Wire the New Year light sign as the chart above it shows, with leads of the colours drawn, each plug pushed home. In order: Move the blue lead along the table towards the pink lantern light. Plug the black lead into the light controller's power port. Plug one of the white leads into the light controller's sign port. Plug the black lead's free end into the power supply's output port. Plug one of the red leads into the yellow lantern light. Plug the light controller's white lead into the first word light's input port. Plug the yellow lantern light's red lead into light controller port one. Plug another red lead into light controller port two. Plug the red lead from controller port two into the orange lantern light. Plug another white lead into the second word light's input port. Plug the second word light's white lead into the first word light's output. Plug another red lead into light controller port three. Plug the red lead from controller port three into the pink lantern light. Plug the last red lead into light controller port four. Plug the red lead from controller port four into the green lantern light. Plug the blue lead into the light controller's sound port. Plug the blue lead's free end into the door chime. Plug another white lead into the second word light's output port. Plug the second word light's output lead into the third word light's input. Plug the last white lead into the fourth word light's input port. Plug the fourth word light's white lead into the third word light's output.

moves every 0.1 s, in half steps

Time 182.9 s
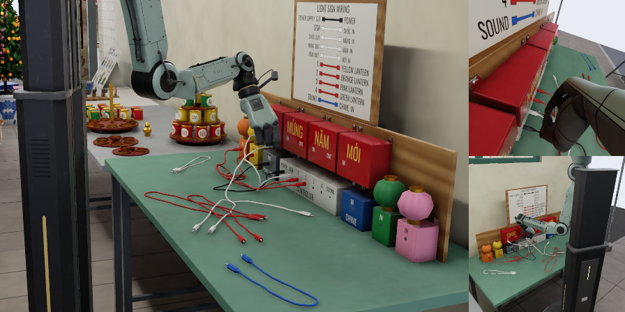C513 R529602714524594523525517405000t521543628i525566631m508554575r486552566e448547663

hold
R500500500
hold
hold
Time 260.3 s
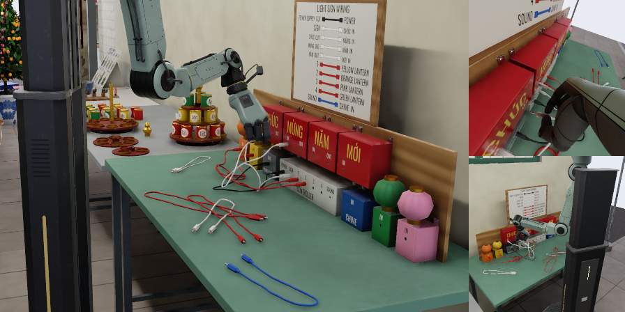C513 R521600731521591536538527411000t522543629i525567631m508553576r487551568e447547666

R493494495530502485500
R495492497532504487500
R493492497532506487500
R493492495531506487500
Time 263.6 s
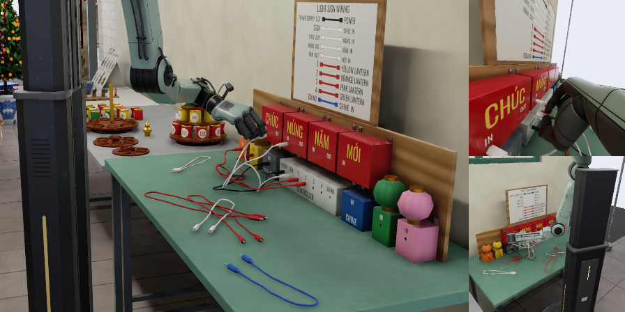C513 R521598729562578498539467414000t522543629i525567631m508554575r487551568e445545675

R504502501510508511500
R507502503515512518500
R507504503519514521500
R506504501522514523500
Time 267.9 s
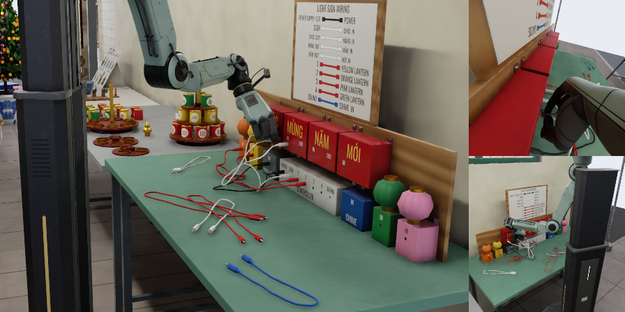C513 R529601734534593517524508403000t519545628i525568632m508554575r487551568e455542680

hold
R504502501
R500502500
R496502499t509521488i504479485
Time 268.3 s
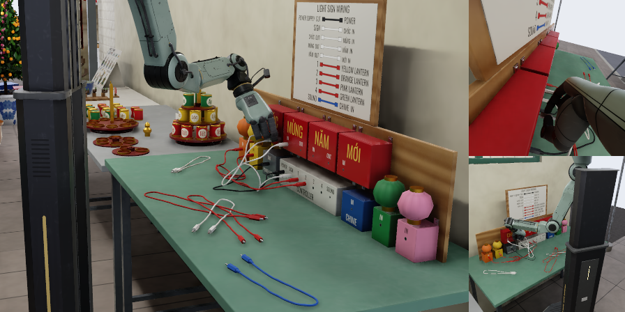C513 R529601734534593517524509403000t519545628i525568632m508554575r487551568e455542679

R493502495
R493502495
hold
hold
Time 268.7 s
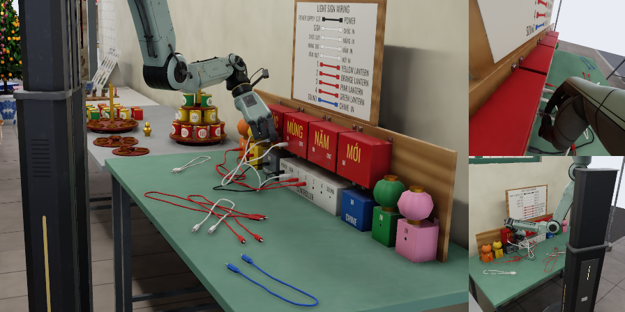C513 R528601734534593517525509403000t523544629i525567632m508554575r487551568e454542679

hold
R497502496
R495502495
hold
hold
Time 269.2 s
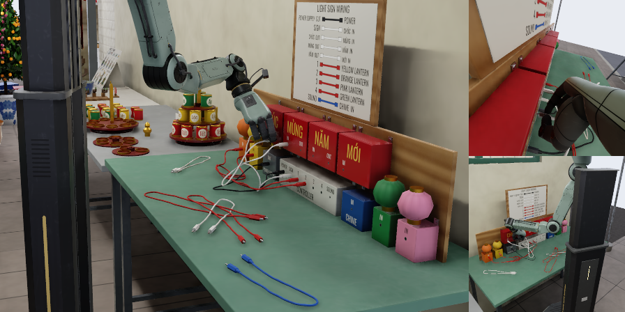C513 R528601733534593517525509404000t523544629i525567632m508554575r487551568e454543678

R495502497
hold
Rt504517491i503484489
Rt501506497i501494497
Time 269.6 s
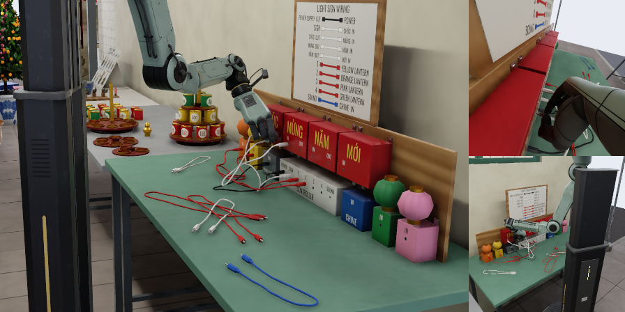C513 R528601733534593517525509404000t524543629i525567632m508554575r487551568e454543678

R500502498t499500500i500501500
Rt499499500
Ri500502500
Rt500498500
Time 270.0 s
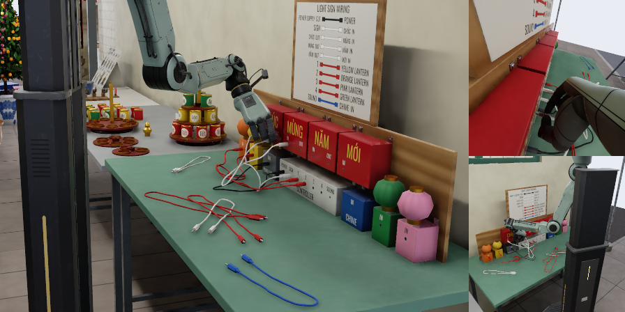C513 R528601733533593517524509403000t523542629i525568632m508554575r487551568e454543678

R498498498t500496500i500504500
R489490494t500492500i499508500m500499504r500499503
R476482489i498507499m500498508r500497507
R463476485t500497500m500499510r500497508
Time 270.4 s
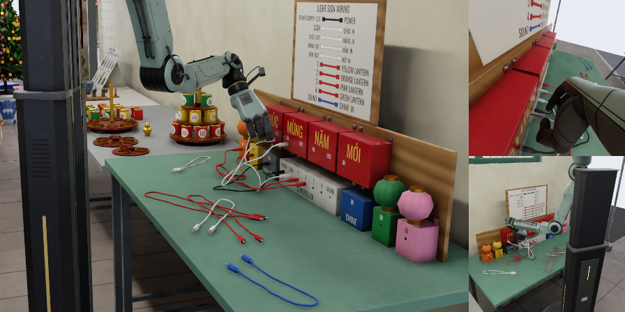C513 R525599732533593517524509403009t523536629i524575631m508553579r487550571e452544676

R459472484t499501500m500499508r500499507
R466476487m500500506r500500505
R476484489m500500503
R487492496m500501502r500500502
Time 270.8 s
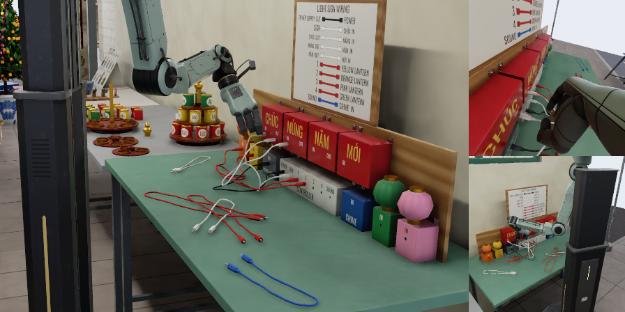C513 R518594729534593517525509403009t522536629i523577631m508552588r487549579e448545671

R496498499
R500500500m500500501
hold
hold
R506504501501494506500
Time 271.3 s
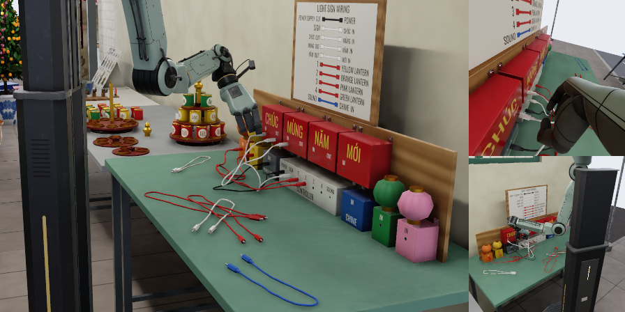C513 R517594729533593517525509404009t522537629i523577631m508552589r487549579e448545671

R513510504504488512500
R517512506504484516500
R517514506505482520500
R519516507504486516500
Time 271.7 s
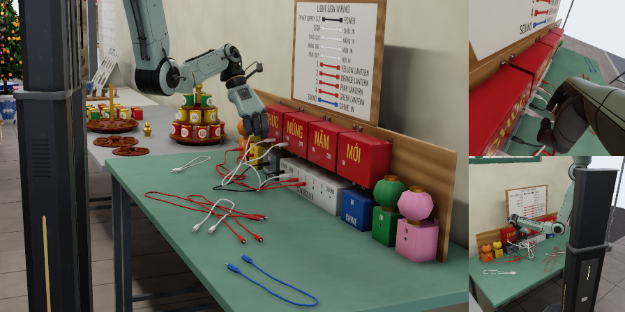C513 R520597730518595523535516408009t522537629i523577631m508552589r487549579e450545671

R519520507501490510500
R520524509
R517524508
R511516504
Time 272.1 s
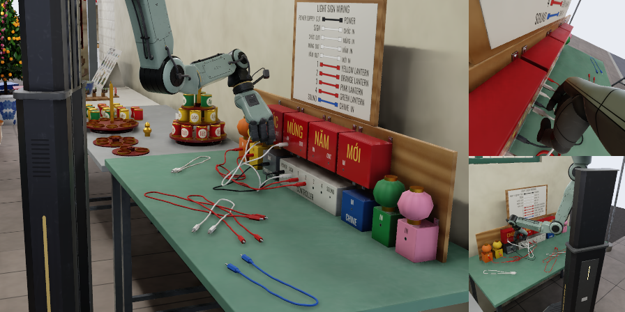C513 R524602732515596524537517409009t522537629i523577631m508552589r487549579e452544673

hold
hold
hold
Rt500501500i500498500
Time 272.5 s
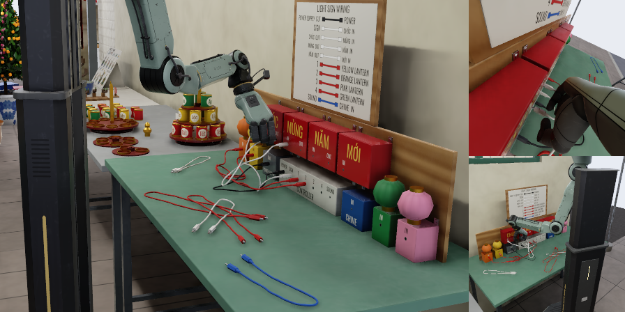C513 R524602732515596524537517409009t522537629i523577631m508552589r487549579e453544673

Rt500504500i501495500
Ri501495500
Ri501495500
Ri500495500
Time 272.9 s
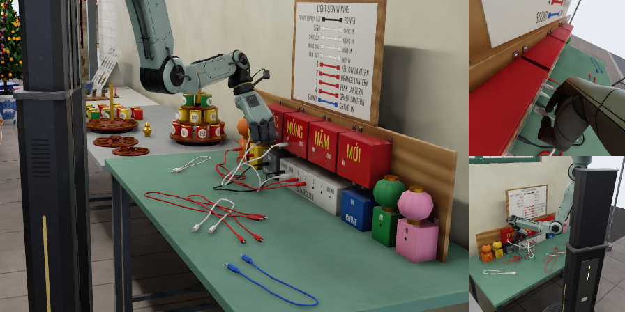C513 R524602732515596524537517409002t522540629i524571631m508552589r487549579e453544673

Rt500502500i500495500
Rt500503500i500495500
Rt500504500i501494500
Rt500505499i500499499
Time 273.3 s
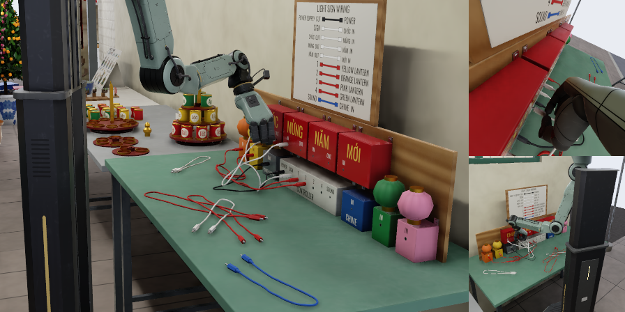C513 R524602732515596524537517409000t522543629i525566632m508552589r487549579e453544673

Rt501503498i501497498
Rt501510494i502489493m500500497r500500497
Rt502516491i503483490m500500496
Rt503519489i504481488r500500496
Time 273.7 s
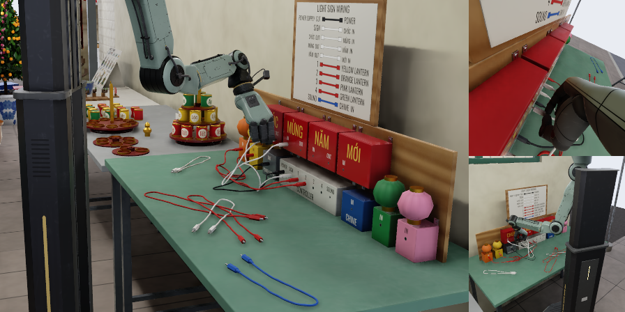C513 R524602732515596524537517409000t522545629i525564630m508552586r487549577e453544673

Rt502517490i503484490m500500496r500500497
Rt502518489i503483489m500500496r500500497
Rt503520488i504481487m500500496r500500497
Rt503521487i504480486m500500496r500501497
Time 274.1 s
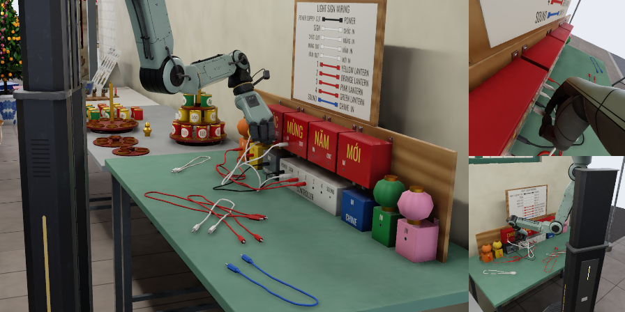C513 R524602732515596524537517409000t522545629i525564630m508552581r487549573e453544673

Rm500500496r500501497
R502496500t503519488i504482488m500500496r500501497
R504494497t502516491i503485491m500500497r500501497
R506496499t501512494i502489494m500501497r500501497
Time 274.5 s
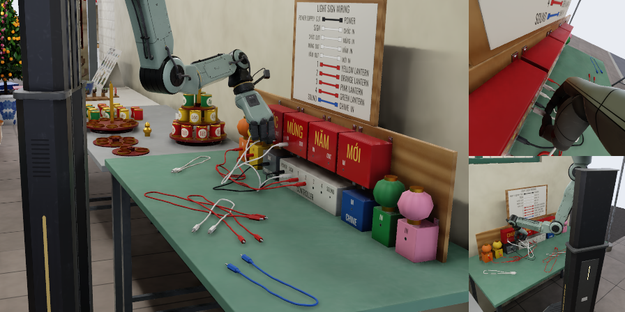C513 R524602732515596524537517409000t522545629i525564631m508553577r487550569e453544673

R507498503t502513493i503487493r500501498
R509496505t503516491i503485491m500501499r500501499
R511496504t504518489i504483489m500501500
R513498506t504520488i504481487
